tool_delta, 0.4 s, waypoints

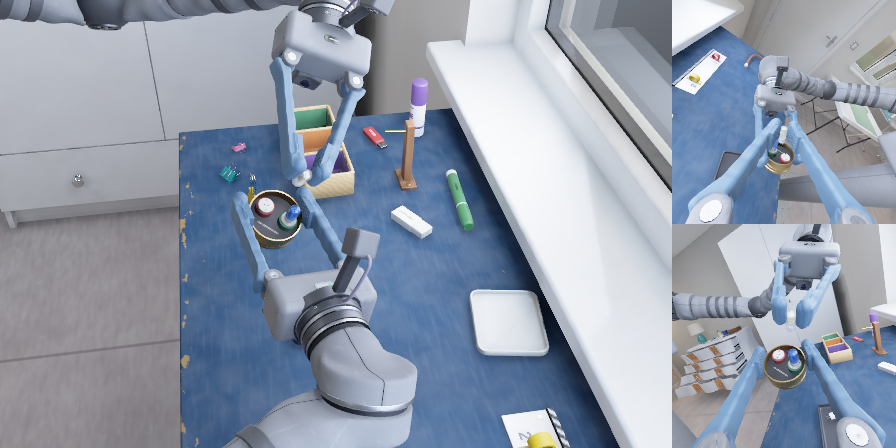R -67 525 613, -37 -5 93, 91 19 37, 55. L -29 466 608, -10 46 -88, -88 -45 -14, 10. Camera 713, 0 67 75, 100 0 0

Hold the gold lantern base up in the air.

R522507499502503501490 L497520504486507514490
